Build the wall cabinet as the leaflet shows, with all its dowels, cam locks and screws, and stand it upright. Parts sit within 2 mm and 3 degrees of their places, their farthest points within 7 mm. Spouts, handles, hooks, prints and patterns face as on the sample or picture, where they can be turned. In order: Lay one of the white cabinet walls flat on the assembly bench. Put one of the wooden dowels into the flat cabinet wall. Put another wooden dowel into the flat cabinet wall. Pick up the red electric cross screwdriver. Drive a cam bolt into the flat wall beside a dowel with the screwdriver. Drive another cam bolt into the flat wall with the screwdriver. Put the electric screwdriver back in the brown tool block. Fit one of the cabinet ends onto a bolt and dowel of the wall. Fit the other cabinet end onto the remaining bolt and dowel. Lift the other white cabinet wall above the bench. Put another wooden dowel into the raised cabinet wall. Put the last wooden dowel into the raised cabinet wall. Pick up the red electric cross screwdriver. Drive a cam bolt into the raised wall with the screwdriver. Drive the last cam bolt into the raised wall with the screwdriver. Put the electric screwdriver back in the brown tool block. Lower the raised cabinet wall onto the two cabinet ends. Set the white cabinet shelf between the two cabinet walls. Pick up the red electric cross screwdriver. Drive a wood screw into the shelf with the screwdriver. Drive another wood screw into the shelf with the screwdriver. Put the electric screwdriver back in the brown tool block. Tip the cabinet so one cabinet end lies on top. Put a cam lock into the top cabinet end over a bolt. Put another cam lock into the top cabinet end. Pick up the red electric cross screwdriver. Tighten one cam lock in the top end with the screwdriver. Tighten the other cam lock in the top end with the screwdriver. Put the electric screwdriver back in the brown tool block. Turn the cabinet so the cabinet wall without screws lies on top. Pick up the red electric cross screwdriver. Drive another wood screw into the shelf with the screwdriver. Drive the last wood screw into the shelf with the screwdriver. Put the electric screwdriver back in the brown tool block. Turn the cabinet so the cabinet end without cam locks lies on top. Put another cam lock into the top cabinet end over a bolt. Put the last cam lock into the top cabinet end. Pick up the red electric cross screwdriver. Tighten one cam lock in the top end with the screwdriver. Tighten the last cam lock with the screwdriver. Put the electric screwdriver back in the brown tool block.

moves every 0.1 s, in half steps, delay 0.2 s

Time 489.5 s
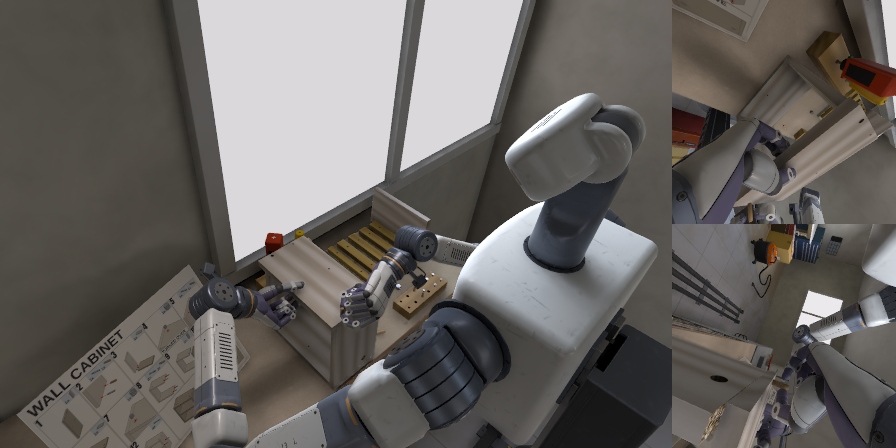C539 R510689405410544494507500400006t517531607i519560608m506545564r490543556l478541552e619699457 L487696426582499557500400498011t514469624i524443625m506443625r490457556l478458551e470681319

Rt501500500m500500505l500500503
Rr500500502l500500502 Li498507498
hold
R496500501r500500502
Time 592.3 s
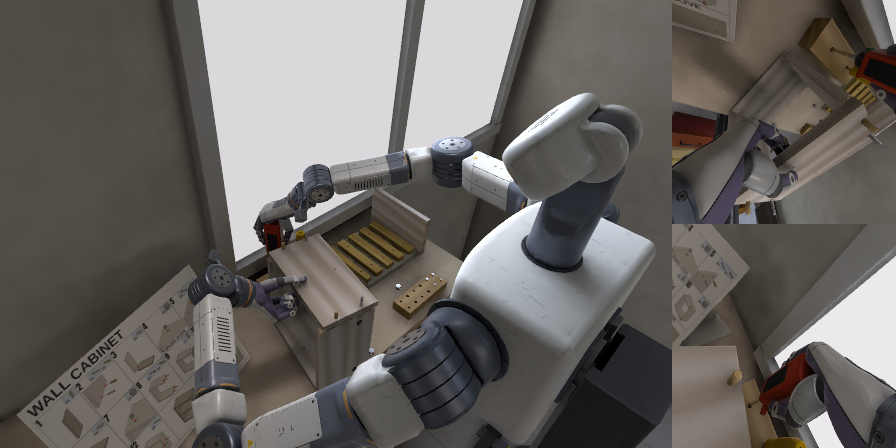C539 R467704476494600499401494516036t514518624i521568626m504569625r487560621l472563609e575642482 L489695429589499545500400498027t515474625i523433625m507432626r490460566l479461559e469680327

R502518499
R500524500
R500532500
R502538499
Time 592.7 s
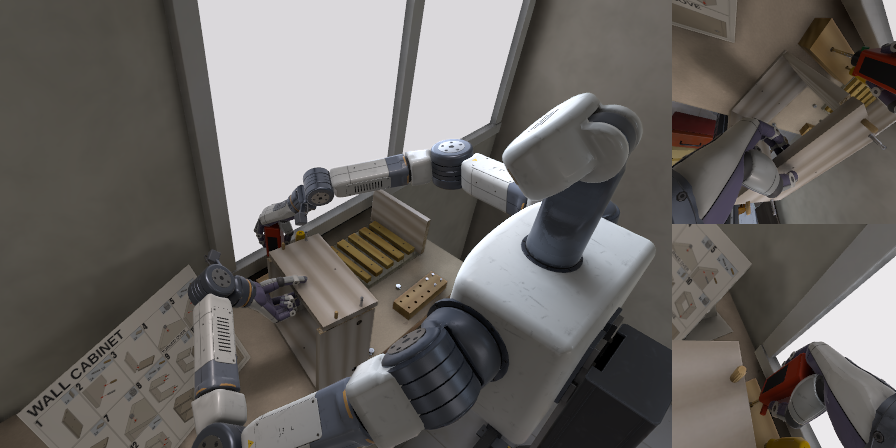C539 R467706476494600499401494516036t514518624i521568626m504569625r487560621l472563609e575643481 L489695429589499545500400498027t515474625i523433625m507432626r490460566l479461559e469681327

R502538499
R500532500e495510494
R500526500
R500518500
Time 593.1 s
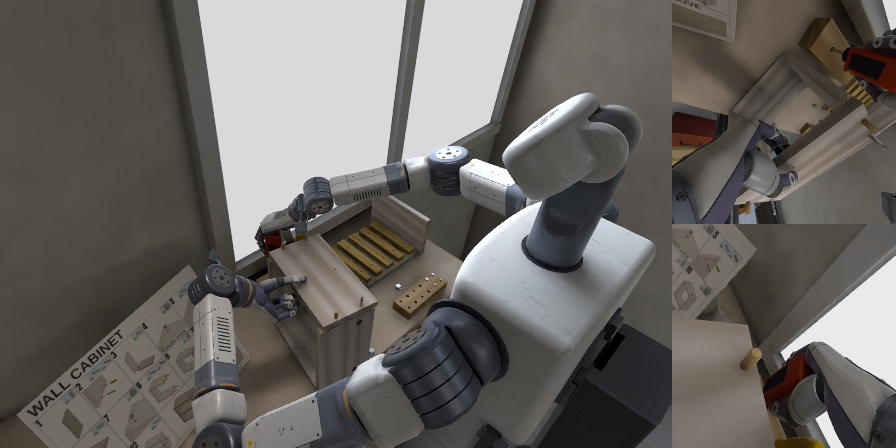C539 R467714476494600499401494516036t514518624i521568626m504569625r487560621l472563609e574647480 L489695429589499545500400498027t515474625i523433625m507432626r490460566l479461559e469680327

R502514499
hold
R500504497
hold
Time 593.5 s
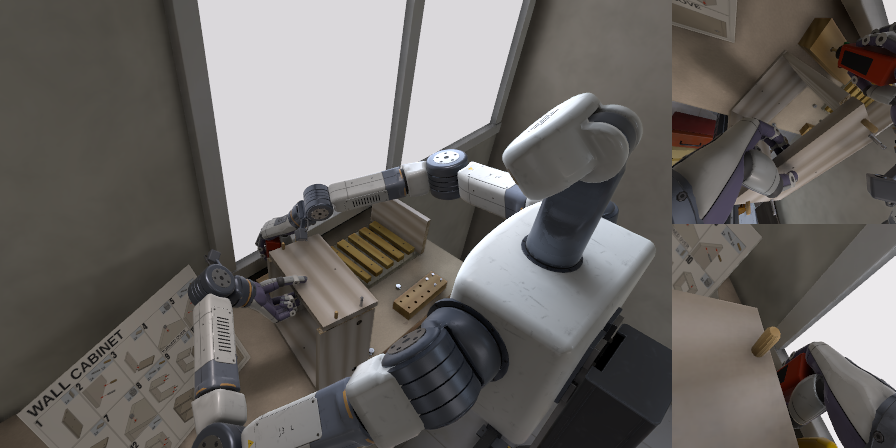C539 R467718477494600499401494516036t514518624i521568626m504569625r487560621l472563609e573649479 L489695429589499545500400498027t515474625i523433625m507432626r490460566l479461559e469680327

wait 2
R500502500t499518497i500488497m500493498r500499500
Rt501500500i500499500m500499500r500499500
Rt500498500i500502500m500502500r500502500l500502500
Rt500496500i500504500m500504500r500504500l500505500
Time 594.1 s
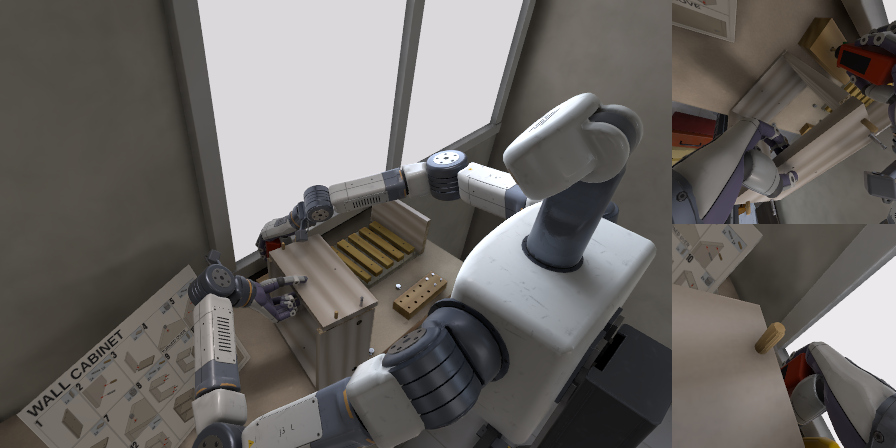C539 R467719477494600499401494516037t513517624i521569626m504570626r487560621l472563609e573649479 L489695429589499545500400498027t515474625i523433625m507432626r490460566l479461559e469680327

Rt500493499i500511499m500510499r500512500l501514500
Rt501490499i500516499m500513499r500522500l500517500
R499500498t501492500i500510500m500509500r500521500l501513500
Rt501499501m500504500r501514500l501507500
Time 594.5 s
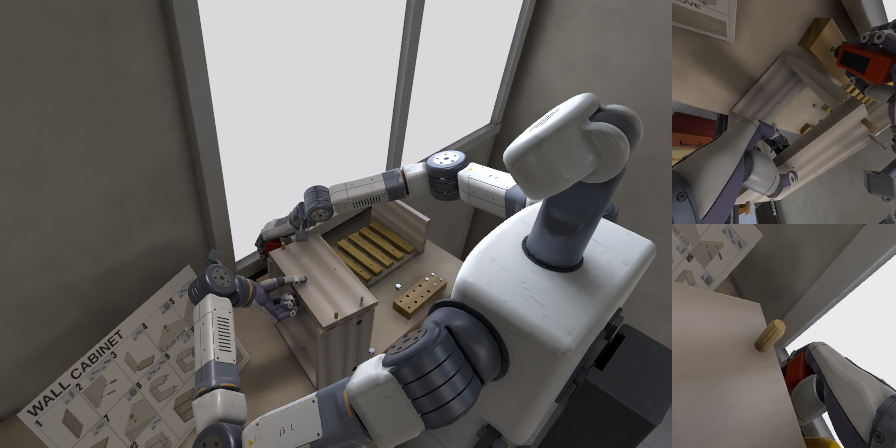C539 R467719477494600499401494516046t514513624i521574626m504575626r487565621l472569609e573649479 L489695429589499545500400498027t515474625i523433625m507432626r490460566l479461559e469680327

Rt500503501i500499500r501504500l500505500
Rt500505501r500499500
Rr500498500
Rt501503500
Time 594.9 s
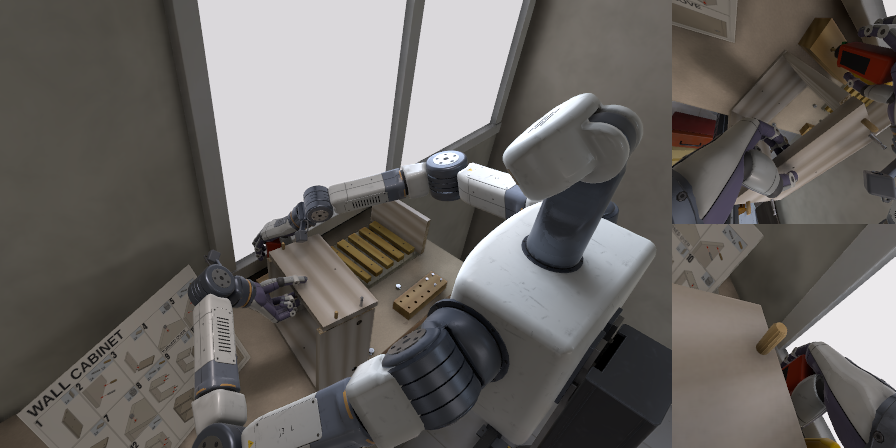C539 R467719476494600499401494516061t515507624i521584626m504584625r488586621l473584609e573649479 L489695429589499545500400498027t515474625i523433625m507432626r490460566l479461559e469680327

hold
R500494500
R500468500
R500434500t500499500
R500404500
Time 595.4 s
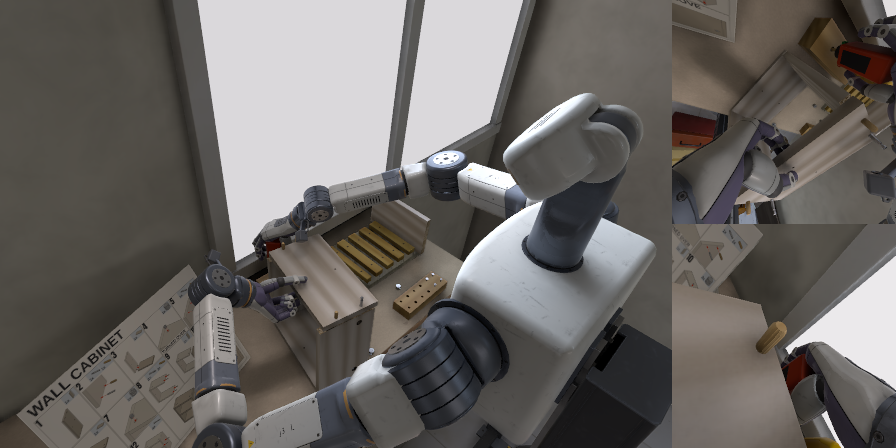C539 R467719476494600499401494516057t515512625i521583625m504584625r488584621l472586609e573649479 L489695429589499545500400498027t515474625i523433625m507432626r490460566l479461559e469680327

R500392500e506440516
R500408500t500499500
R500434500
R500468500
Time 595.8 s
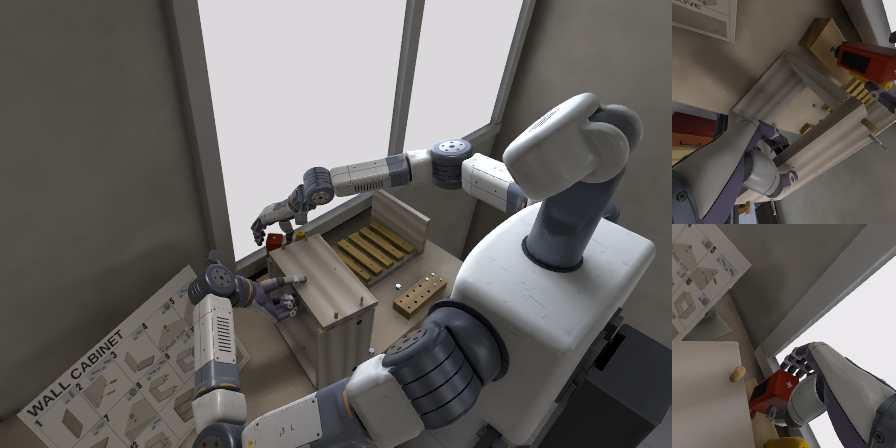C539 R467703476494600500401494516057t515511625i521583625m504584625r488584621l472586609e575641482 L489695429589499545500400498027t515474625i523433625m507432626r490460566l479461559e469680327

hold
R500500500
R500500500
hold
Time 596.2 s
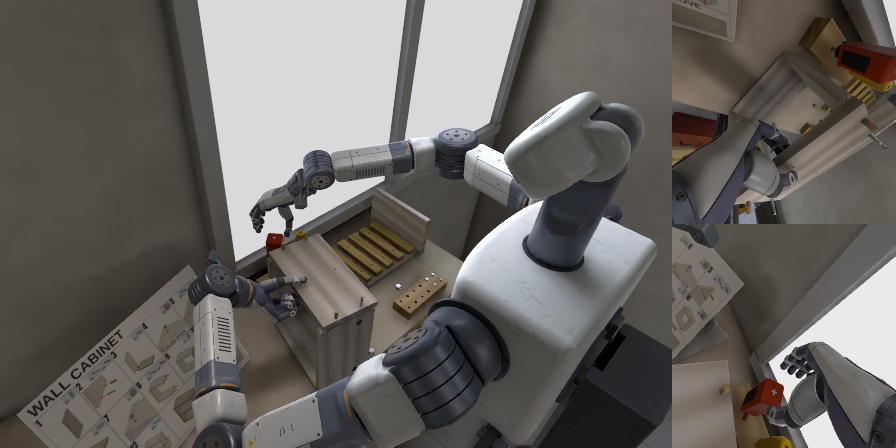C539 R467694476494600499401494516058t515511625i521583625m504584625r488584621l472586609e576637483 L489695428589499545500400498027t515474625i523433625m507432626r490460566l479461559e469680327

Rt500499500i500501500
Rt500494501i501507501m500503501r500494499l500498500
Rt500486500i502514501m501511501r501473489l503482499
Rt500481499i502519499m502518500r502458465l506461486
Rt500484498i502512499m502518499r502466451l506456462
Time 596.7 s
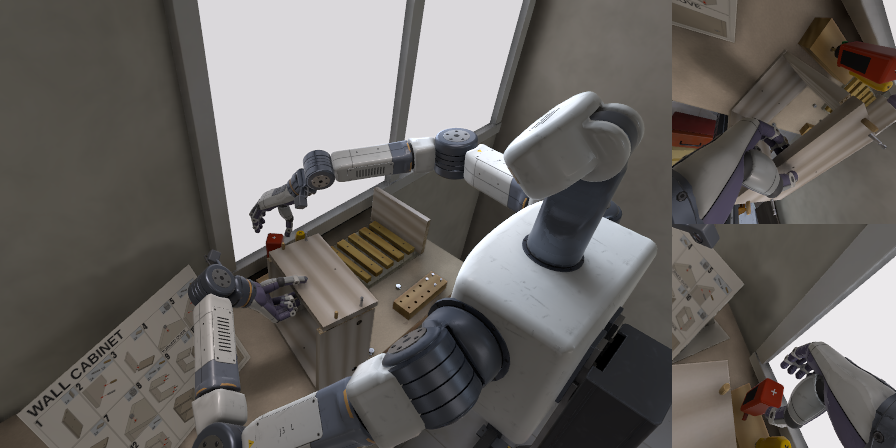C539 R467694476494600499401494516065t515507625i521588626m504585626r488580621l472584609e576637483 L489695429589499545500400498027t515474625i523433625m507432626r490460566l479461559e469680327

Rt500490498i501508498m501512499r501486461l503474454
Rr501498480l501493470
Rl500502487
Rr500500498
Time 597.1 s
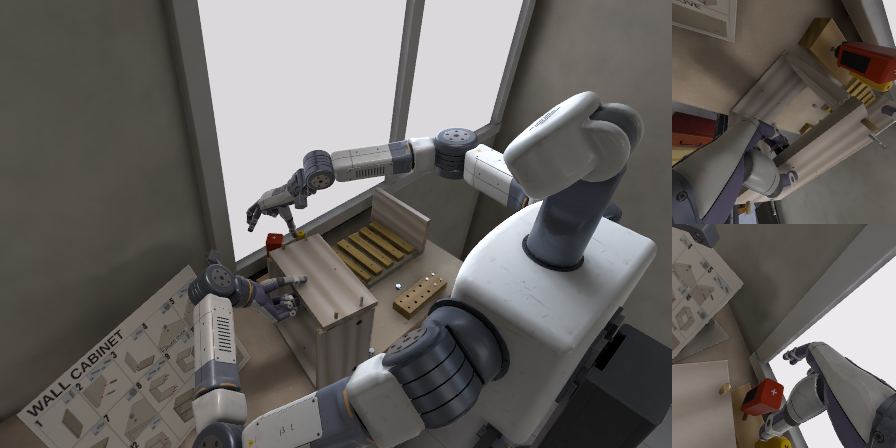C539 R467694476494600499401494516096t515488623i524605625m506605625r490540571l478537567e576637483 L489695429589499545500400498027t515474625i523433625m507432626r490460566l479461559e469680327

R503492497507494499500t500511501i500488501m500488500r500500498l500501497
R506478492518484500500
R509466489527476501500t500514501i500487500m500488500
R510462487531472503500i500489500m500488500
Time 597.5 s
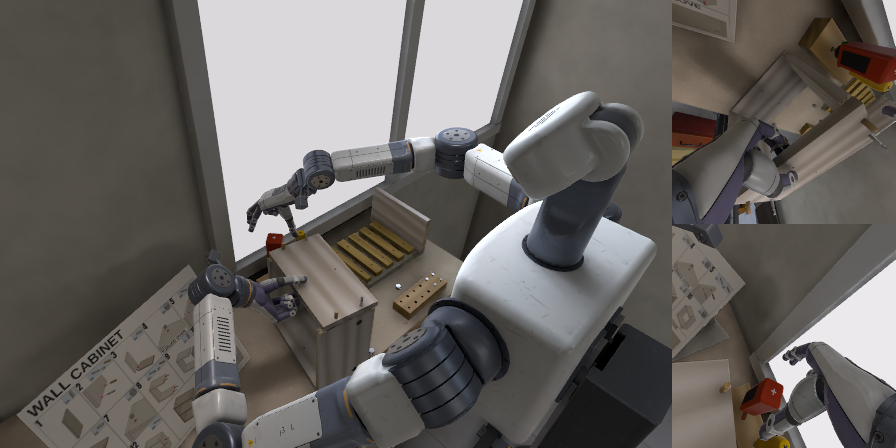C539 R467693476494600502401494513091t515493624i524598626m506599625r490540567l478539561e576636483 L489695429589499545500400498027t515474625i523433625m507432626r490460566l479461559e469680327

R510460487531470503500t500505500i500488500m500488500
R513462487531470500500t500504500i500488500m500488500
R511464488531472500500t500507500i500488500m500488500
R511464488531472500500t500510500i500495500m500490500e508462504
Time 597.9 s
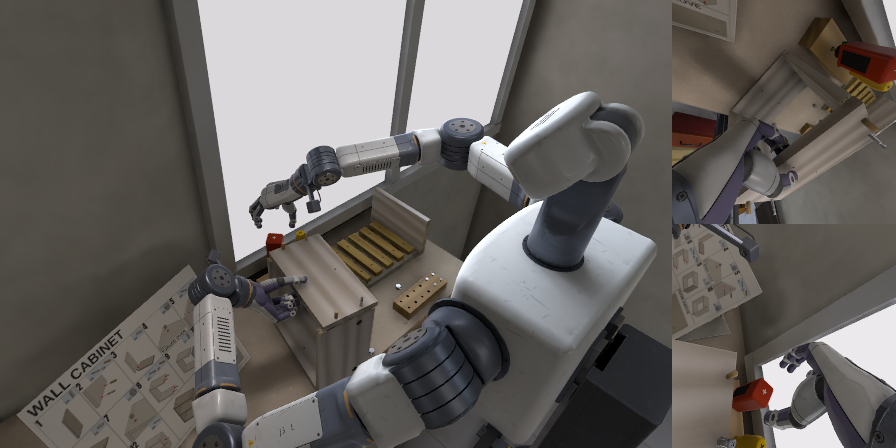C539 R469686474490597521401492493064t515504625i524583625m506584625r490540566l478539560e578631484 L489695428589499545500400498027t515474625i523433625m507432626r490460566l479461559e469680327

R511464488530472501500t500510500i500495500m500495500
R512464490530472501500t500510500i500497500m500497500
R512464490530470501500t500502499m500497499l501500499
R514466488530470501500t501513498i499491499m500492498r500501498l501500498
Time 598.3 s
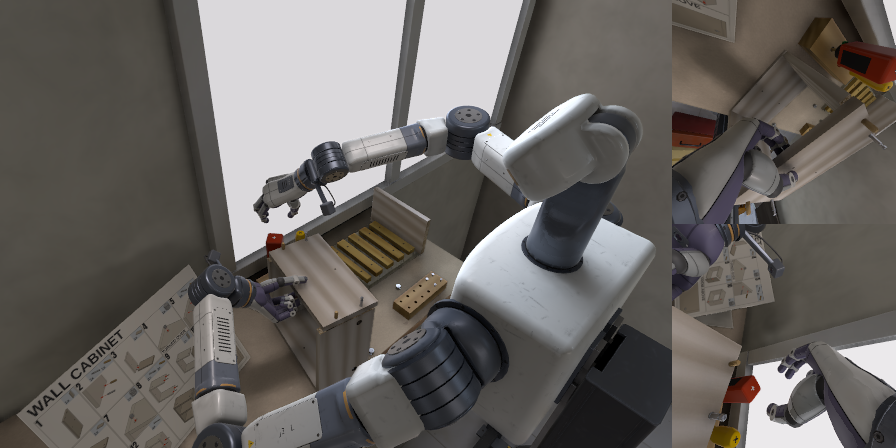C539 R471678473484591539404495472044t515515625i524574625m506574625r490540566l478539560e580624485 L489695429589499545500400498027t515474625i523433625m507432626r490460566l479461559e469681327

R515466490533470502500t500504500i500498500m500498500r500501500l501500500
R518470493533472502500t501515498i500494499m500495499r500500498l500500499
R522476498530472501500t500497501i501504500m500504501r500500501l500500501
R528484503530472501500
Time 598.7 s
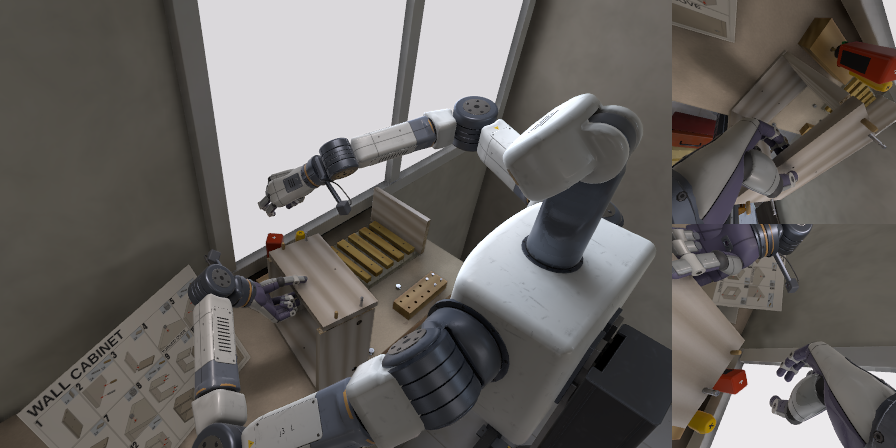C539 R474671472474580553412502453029t515524624i523568625m506568625r490541565l479539559e583619486 L489695429589499545500400498027t515474625i523433625m507432626r490460566l479461559e469681327

R535490510530472501500
R541496515531472500500e544480513
R545500520531472500500
R546504521530472501500
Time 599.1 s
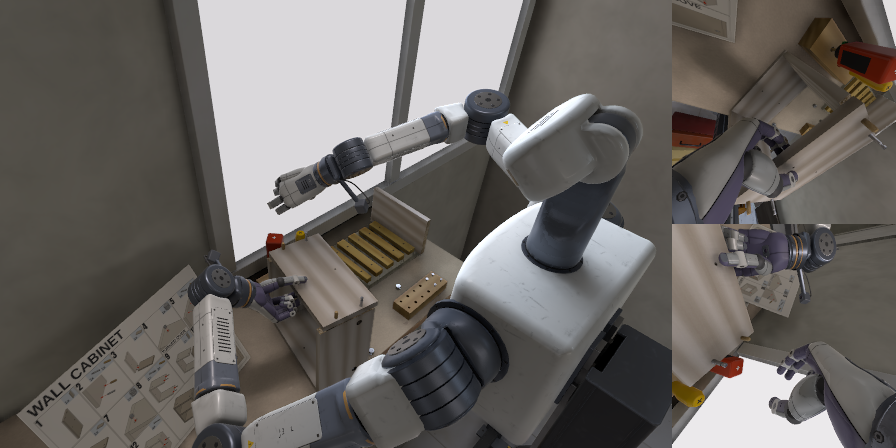C539 R479667473462568563422513439035t515522625i524572625m506572625r490541566l479539560e589616488 L489695428589499545500400498027t515474625i523433625m507432626r490460566l479461559e469681327

R548504523530470501500
R548506523530470501500
R548504523531472500500
R548504523533472502500
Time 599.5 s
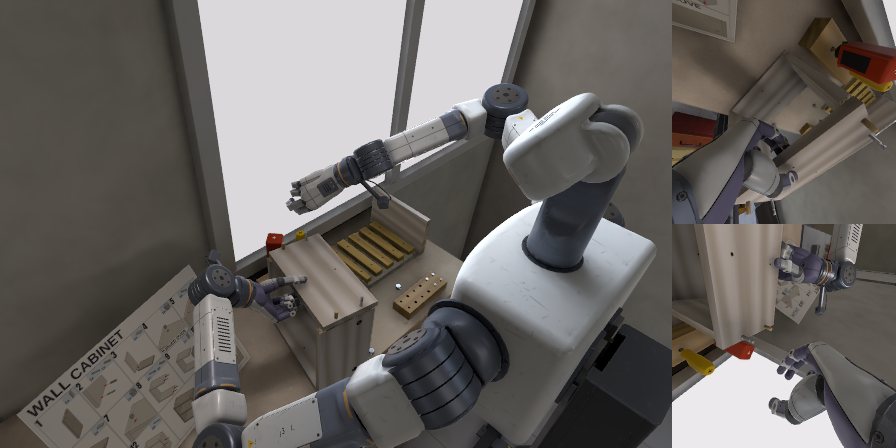C539 R488667477448554567435526428035t515521625i524572625m506572625r490541566l479540560e599613491 L489695428589499545500400498027t515474625i523433625m507432626r490460566l479461559e469680327

R548504523531472503500
R548506523530472501500
R547504526531472500500
R547504526531472500500
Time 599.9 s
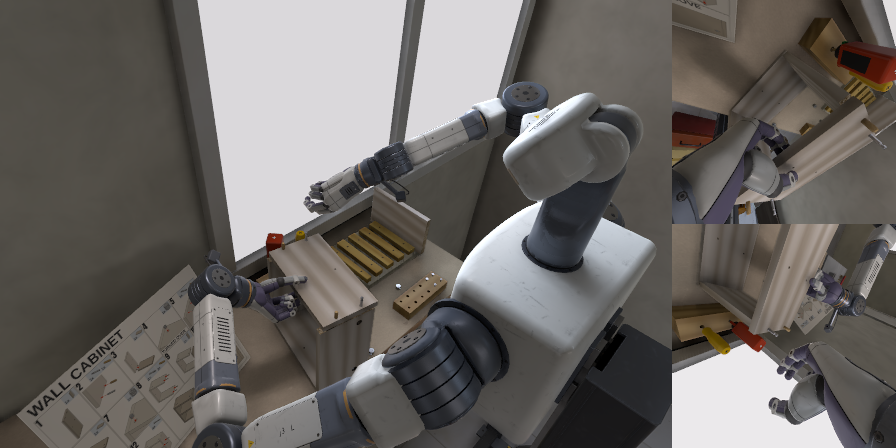C539 R496668481435539565449541424035t515521625i524572625m506572625r490541566l479540560e611612492 L489695429589499545500400498027t515474625i523433625m507432626r490460566l479461559e469680327

R546504524530472501500
R545506523530472501500
R543508517531472500500
R539512506531472500500
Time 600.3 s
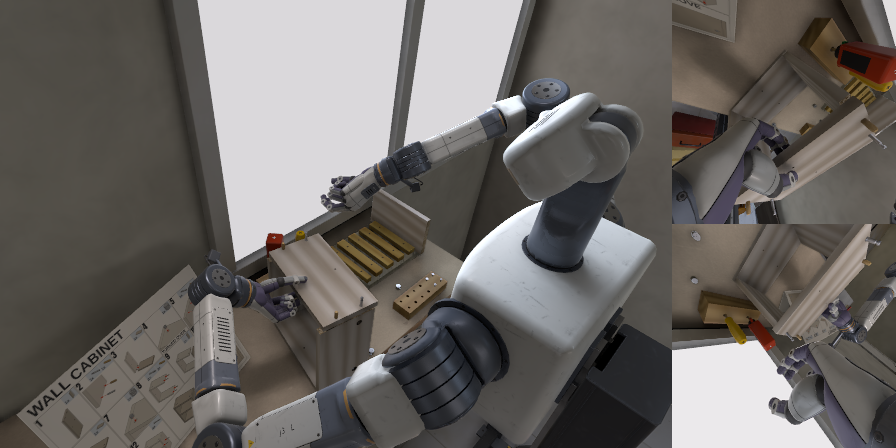C539 R505668486422525558463557426035t515521625i524572625m506572625r490541566l479540560e623610492 L489695429589499545500400498027t515474625i523433625m507432626r490460566l479461559e469680327

R533518493530470501500
R526524481530470501500
R520528468531472500500
R515532456531472500500
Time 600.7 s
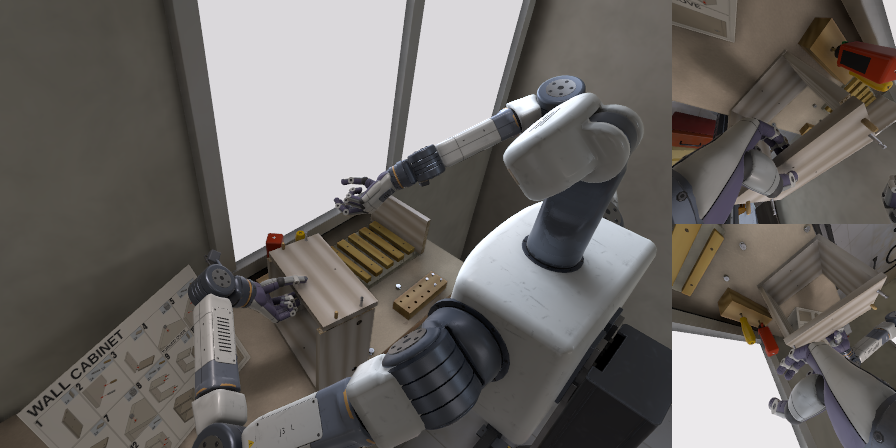C539 R512670486412513545477571434035t515521625i524572625m506572625r490541566l479540560e630607491 L489695429589499545500400498027t515474625i523433625m507432626r490460566l479461559e469680327

R512534449530472501500
R512534449531472503500
R510534447531472503500
R512536446531470500500
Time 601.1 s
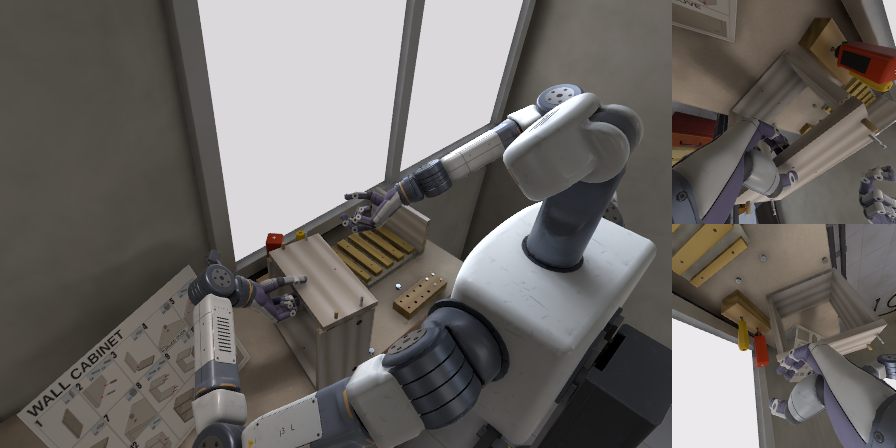C539 R515676477404505529488584447035t515521625i524572625m506572625r490541566l479540560e633613491 L489695429589499545500400498027t515474625i523433625m507432626r490460566l479461559e469680327

R510534447531472500500
R509534445530472501500
R508534447530472501500
R509534445530470501500
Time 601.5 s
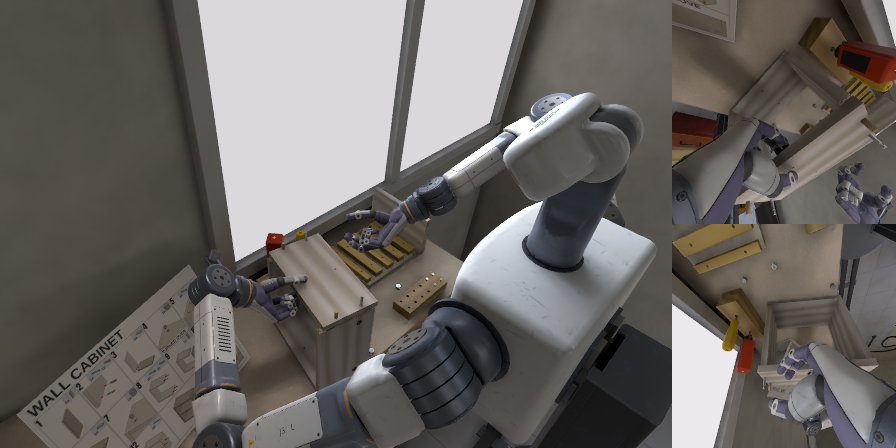C539 R517683465401499511496593465035t515521625i524572625m506572625r490541566l479540560e632618492 L489695429589499545500400498027t515474625i523433625m507432626r490460566l479461559e469680327

R509534445531470500500
R510534447531472500500
R509532448530472501500
R508530454527476501500
